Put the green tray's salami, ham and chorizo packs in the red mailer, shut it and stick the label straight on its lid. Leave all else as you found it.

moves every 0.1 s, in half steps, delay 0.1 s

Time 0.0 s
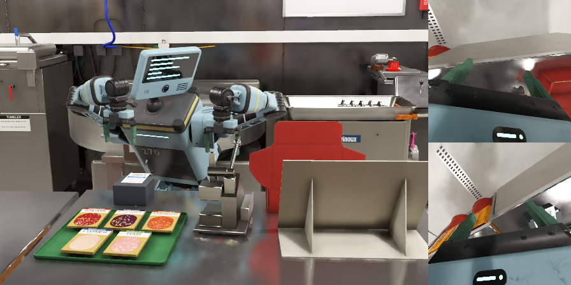C513 R407615729500600500592500461110e354579783 L506621711499600500592500461110e560585763

hold
R500496500 L500498500
R500490500e500500497 L500490500e499486504
R501480501e500496494 L501478501e499472507
R501470501e501486496 L501470501e499460507
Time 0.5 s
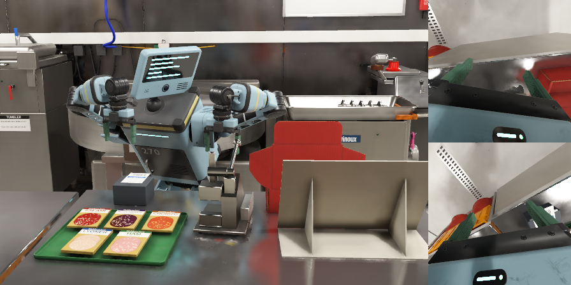C513 R407613729500600500592500461110e354579782 L506619711499600500592501461110e560584764

R499462501e504476499 L500464500e497452508
R500454500e506470500 L500454500e494448508
R500448500499500501500e510468501 L499446501e494446508
R500448500e510464501 L500448500499500501500e494448508
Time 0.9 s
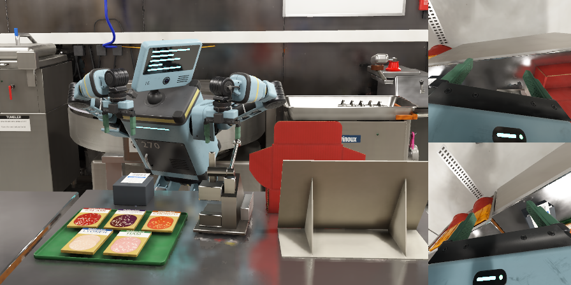C513 R407602730500600499592500461110e356573782 L506609712499600500592501461110e559571766

R500456500e507466501 L500456500e497452508
R500460500e506466503 L500462500e497454506
R500462500e506466503 L499462499e497454503
R500462500e506466503 L500460500e499454504
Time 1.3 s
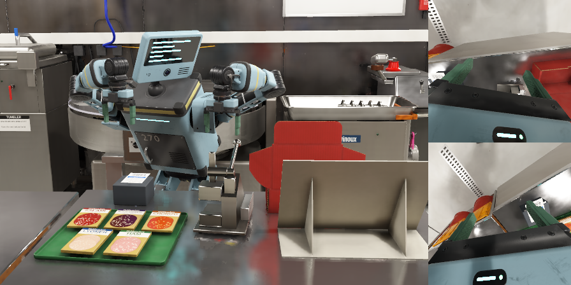C513 R407593730500600499592500461110e357565783 L506599712499600499592501461110e558560767

R500456500e506462503 L500456500e497452506
R500452500e507460504 L500454500e497450506
R500454500e507458504 L500454500e497450506
R501458501e506458506 L500458500e497452506
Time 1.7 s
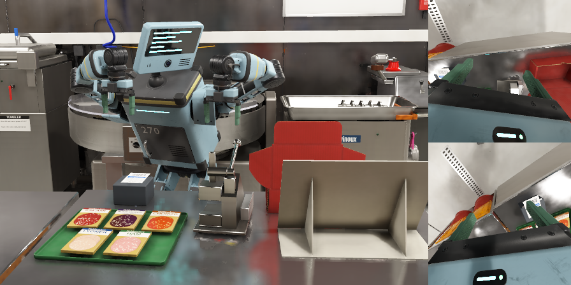C513 R407583730500600499592500461110e359557784 L506590712499600499592501461110e557550768

R501456501e506458506 L500456500499500499500e499450507
R500454500e506458506 L500454500e499448507
R500452500e507456507 L500452500499500501500e497446508
R500454500499500501500e507456507 L501454501e497446508
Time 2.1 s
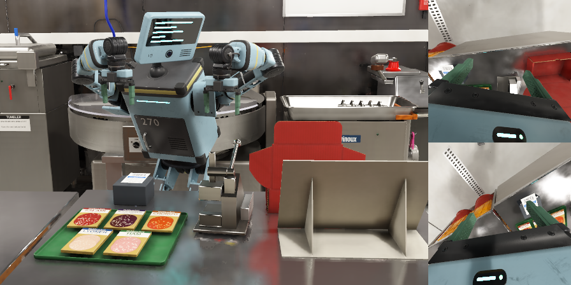C513 R407573730500600499592500461110e360547785 L506580712499600498592501461110e556538769

R500456500e507456510 L501456501e497446508
R501456501e510456510 L500456500e496446507
R501458501e510456510 L499458501e496446507
R500456500e513454513 L499456501e497444508
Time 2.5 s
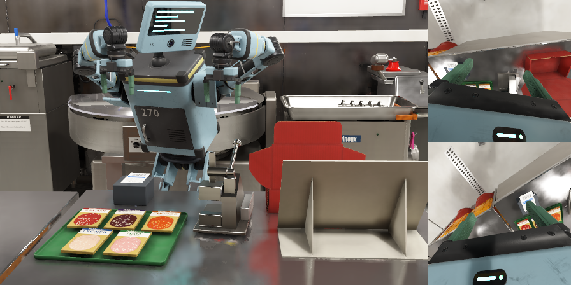C513 R407565730499600499592500461110e362540786 L507571712498600498592501461110e556530771

R500454500e514452514 L500454500e494440508
R500454500e518452516 L500454500e493438510
R500462500e520458517 L500462500e491442508
R500474497501500499500e521464519 L499474499e490448507
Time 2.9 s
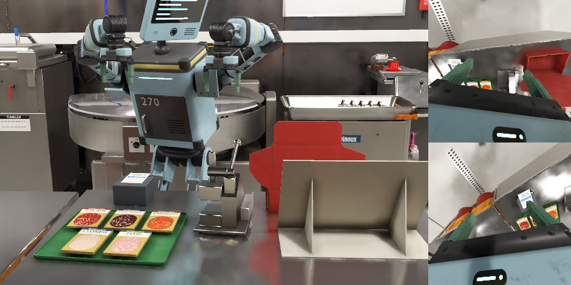C513 R407554730499600499592500461110e367528790 L507561712498600498592501461110e554514773

R499486496e521474516 L499484496501500499500e490458504
R499496496501500499500e514490509 Le493476499
R499504496 L499502496501500499500
L500504497
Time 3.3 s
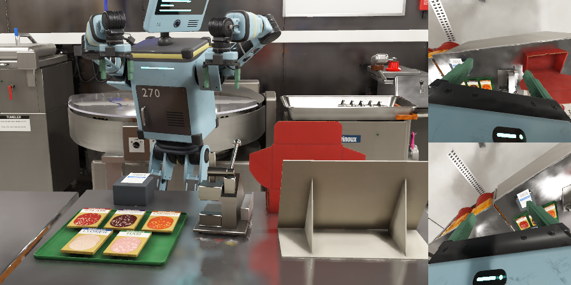C513 R407553730501600500592499461110e370524792 L506559712499600499592500461110e552508773

R500496500 L500496500
hold
hold
hold
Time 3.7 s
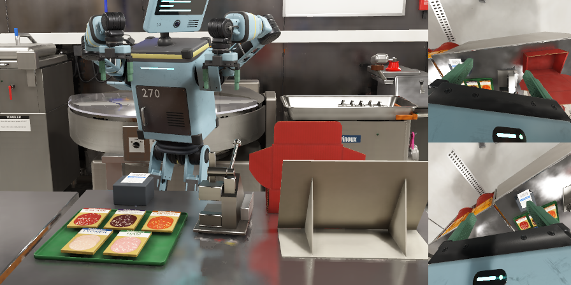C513 R407553729501600500592499461110e370525792 L506559711500600500592500461110e552508773

hold
R504498499499500496500
R510496499500502492500
R514498497499502487500e493496504
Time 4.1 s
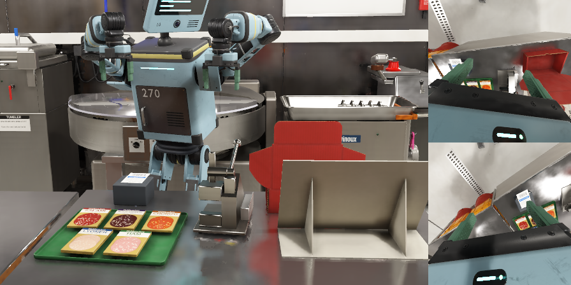C513 R408553729504600500592497461110e370525792 L506559711500600500592500461110e552508773

R518498496496502484500e486496506
R521496496494502480500e480498506
R525494497496502476500e479500504
R530490496497504472500e479500507
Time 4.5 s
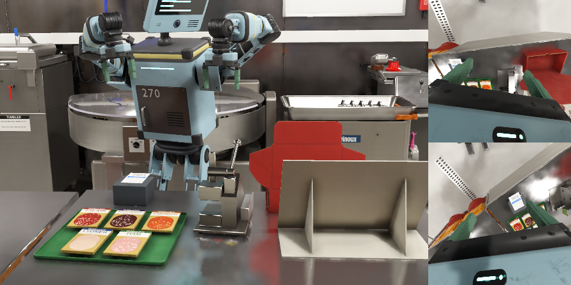C513 R413552728518598496590482460110e366525793 L506559711499600500592500461110e552508773

R534486497496506467500e475502505
R538478499496508465500e470500510
R538476499499510459500e467502510
R538470499500512455500e465504510
